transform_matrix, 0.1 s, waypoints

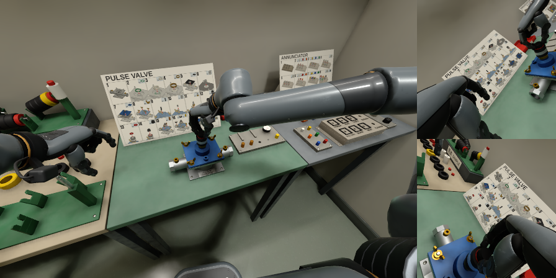R 516 -40 181, 2 -1 -100, 78 63 1, 19, tips 14 29 123, 25 65 124, 6 64 125, -13 41 59. L 418 242 219, 19 -5 -98, -95 24 -20, 46, tips 17 -4 124, 27 -89 125, 6 -44 75, -13 -40 66. Base. Head -8 45. Camera 130 -11 534, 70 -10 -71, -14 -99 0
right matrix: -0.629 0.777 0.020 0.516 0.777 0.629 -0.008 -0.040 -0.019 0.010 -1.000 0.181; gripper: 0.019; thumb: 0.014 0.029 0.123; index: 0.025 0.065 0.124; middle: 0.006 0.064 0.125; ring: -0.013 0.041 0.059
left matrix: -0.242 -0.952 0.188 0.418 -0.970 0.236 -0.053 0.242 0.006 -0.195 -0.981 0.219; gripper: 0.046; thumb: 0.017 -0.004 0.124; index: 0.027 -0.089 0.125; middle: 0.006 -0.044 0.075; ring: -0.013 -0.040 0.066
base: 0.000 0.000 0.000
head: -0.139 0.785

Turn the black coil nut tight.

right matrix: -0.537 0.843 0.019 0.517 0.843 0.538 -0.011 -0.040 -0.020 0.010 -1.000 0.182; gripper: 0.003; thumb: 0.021 0.059 0.111; index: 0.024 0.050 0.119; middle: 0.006 0.050 0.118; ring: -0.013 0.042 0.057
left matrix: -0.244 -0.951 0.188 0.418 -0.970 0.237 -0.056 0.241 0.009 -0.196 -0.981 0.219; thumb: 0.017 -0.003 0.124; index: 0.028 -0.089 0.125
base: 0.000 0.000 -0.001
head: -0.154 0.785
